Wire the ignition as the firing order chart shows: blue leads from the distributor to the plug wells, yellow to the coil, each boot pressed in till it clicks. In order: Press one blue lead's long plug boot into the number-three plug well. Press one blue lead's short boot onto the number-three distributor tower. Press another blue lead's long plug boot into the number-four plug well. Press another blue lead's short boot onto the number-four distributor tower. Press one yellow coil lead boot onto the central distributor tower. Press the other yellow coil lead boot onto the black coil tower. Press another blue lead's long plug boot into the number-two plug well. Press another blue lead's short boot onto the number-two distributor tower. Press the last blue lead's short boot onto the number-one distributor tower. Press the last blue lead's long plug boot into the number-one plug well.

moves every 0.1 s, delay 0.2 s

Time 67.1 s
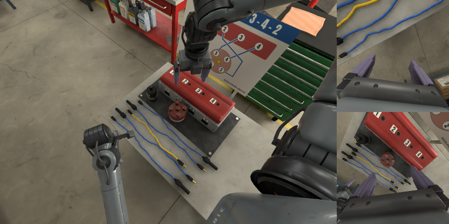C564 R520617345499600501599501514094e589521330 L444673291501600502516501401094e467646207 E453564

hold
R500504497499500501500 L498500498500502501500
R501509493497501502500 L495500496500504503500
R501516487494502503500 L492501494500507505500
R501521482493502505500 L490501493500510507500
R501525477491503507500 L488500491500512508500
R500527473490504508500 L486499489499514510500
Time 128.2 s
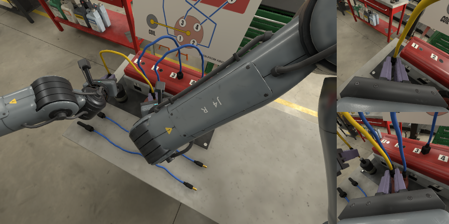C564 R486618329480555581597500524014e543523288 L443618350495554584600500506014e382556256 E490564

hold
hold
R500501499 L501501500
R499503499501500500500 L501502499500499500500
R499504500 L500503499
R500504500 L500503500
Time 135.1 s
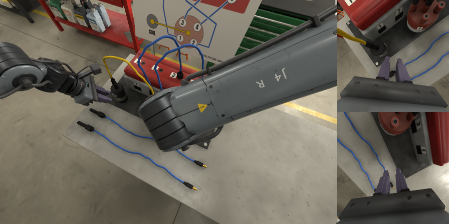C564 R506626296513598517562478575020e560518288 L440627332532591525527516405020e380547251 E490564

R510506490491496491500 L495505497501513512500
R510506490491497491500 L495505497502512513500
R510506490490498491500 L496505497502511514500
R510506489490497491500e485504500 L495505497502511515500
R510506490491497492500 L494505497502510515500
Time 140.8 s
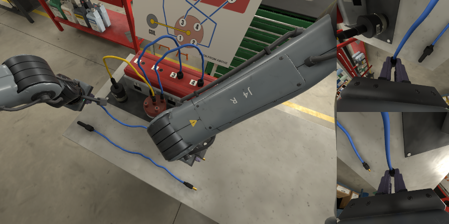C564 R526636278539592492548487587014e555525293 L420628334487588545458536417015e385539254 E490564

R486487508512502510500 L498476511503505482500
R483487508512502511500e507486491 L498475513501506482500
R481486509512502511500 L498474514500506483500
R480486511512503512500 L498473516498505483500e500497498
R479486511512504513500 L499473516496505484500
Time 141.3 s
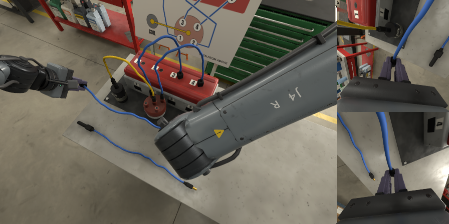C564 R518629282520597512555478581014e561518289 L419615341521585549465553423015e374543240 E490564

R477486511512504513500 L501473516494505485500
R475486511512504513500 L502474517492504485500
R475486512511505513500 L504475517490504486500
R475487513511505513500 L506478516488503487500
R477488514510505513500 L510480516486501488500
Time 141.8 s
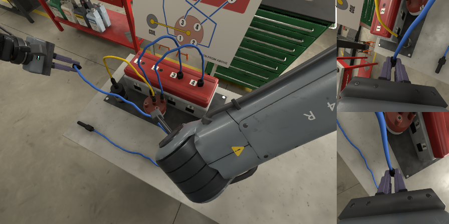C564 R505621288499594534566475571014e563513285 L419600350549579537474553419014e377542245 E490564

R478489513509506512500 L513483515485500489500
R480490513509507512500e488496495 L517485514485499489500e540497533
R481491514508507511500e487496495 L520487513485498490500e539501529
R483492514507507511500 L524491511485497492500
R486494516507508510500 L530495511485497492500
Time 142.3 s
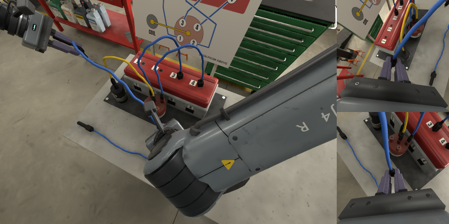C564 R493615296483584551579481558014e558511283 L426590358566573515484534407014e397539263 E490564

R489495517507509510500 L538500510485496492500
R492497517507509510500 L545505509485495492500
R495499517506509509500 L549509508486495493500e533522517
R498500517506509507500 L550512507489496495500e531519514
R501501516505508506500 L550514506494498497500e525513509
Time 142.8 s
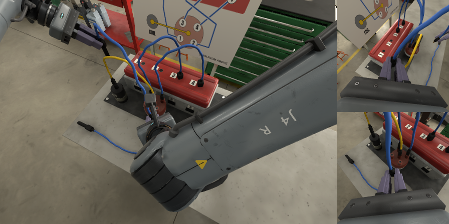C564 R486612305478573565590491542014e552512283 L446590363576565501494508400014e417547277 E490564

R501503515504507506500 L549516505498499499500e521509506
R503505516504507506500 L548518504e521509505
R504506515504506505500 L548518503e523510506
R504507514503504503500 L543518502
R504507513502503502500 L537518502
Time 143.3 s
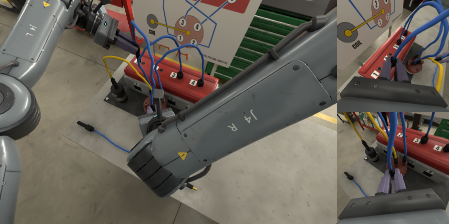C564 R487614314480564574596499528014e547515284 L474598366578562497497500400014e431554282 E490564

R503507511 L529516502
R502508509 L523513501
R501507507501500500500 L515510500
R500505505 L508507500
L503503501
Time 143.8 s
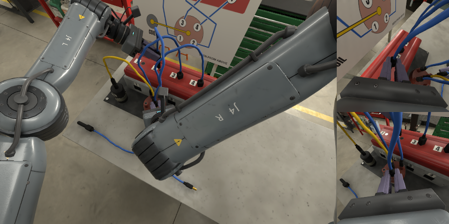C564 R489618320481562576597501524014e546519287 L491607366578562498497500400014e440560284 E490564

hold
R500500500 L500500500
hold
L500500500
hold
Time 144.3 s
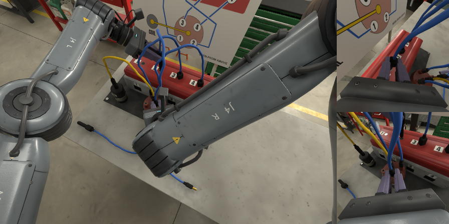C564 R489619321481562576597500524014e545520287 L492608367578562498497500400019e441561284 E490564

hold
R500501500 L500501500500500499500
R499503500500501499500 L500502500e502503500
R499504500 L500503500e502503500
R500503500 L500503500e501502500
R501504501 L500504500e500502500
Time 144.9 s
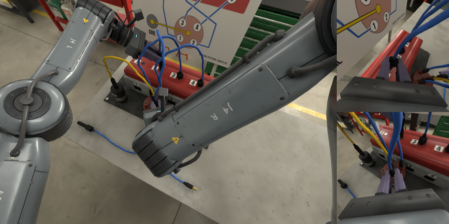C564 R488620321482562577597500523014e544520287 L492609367579562498497500400021e442561284 E490564

R500505500 L500505500e499502500
R500506500 L500506500e500503500
R500506500 L500506500e501504500
hold
R500503500
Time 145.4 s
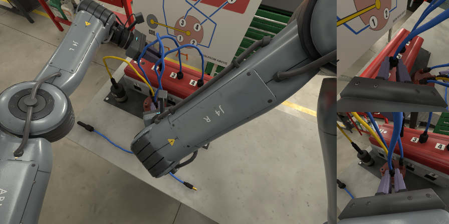C564 R489622321482562577597499523014e542522288 L492611367579562498497500400022e442563284 E490564

hold
hold
R500504500 L500507500
R500506500 L500514500
R500507500 L500519500
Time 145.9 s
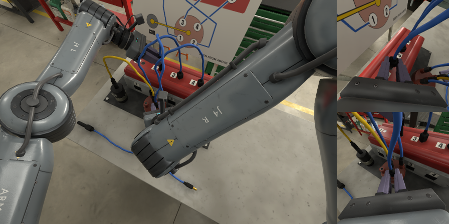C564 R489623321482561577597499523014e542522288 L492612367578562498497500400022e442563284 E490564

R500509500 L501519500
R500511500 L501521499500499500500
R500512500e497505502 L501524499e504513500
R500510500e498504502 L501520499e506512500
R500511500e500505503 L501516499e505508500
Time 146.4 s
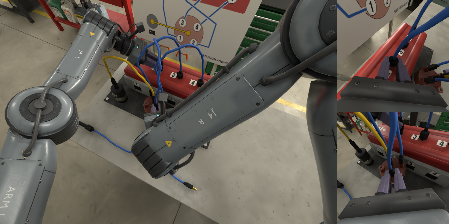C564 R489625321482561577597499523014e540524289 L492620366579561498497500400022e441567284 E490564

Re501505504 L501511499e502505500
Le500504500
hold
hold
R500506500 L501507499
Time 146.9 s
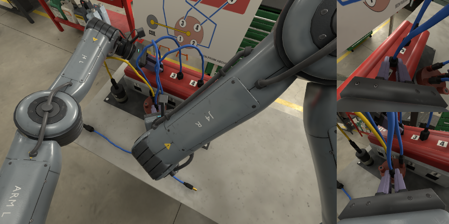C564 R489625320482560578597500523014e539524288 L492623366579561498497500400022e442570284 E490564

R500502500 L501502499
R500500500 L501500499
R500498500 L501498500
hold
hold
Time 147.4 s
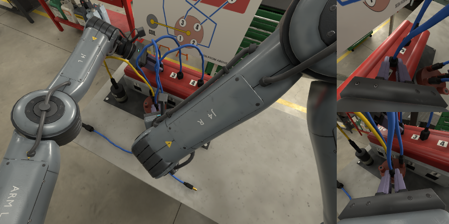C564 R489625321482561577597499523014e541524288 L492623366579562498498500400022e442569284 E490564

R500499500 L500499500
R500500500500500500510 L501500500500500499511
R500501500500500500506 L501501500
hold
hold
